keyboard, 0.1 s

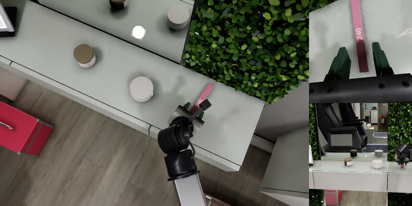R 131 888 202, 41 71 58, 81 0 -58, 43. Camera 930, 0 97 26, 100 0 0

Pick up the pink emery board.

> a1 f2
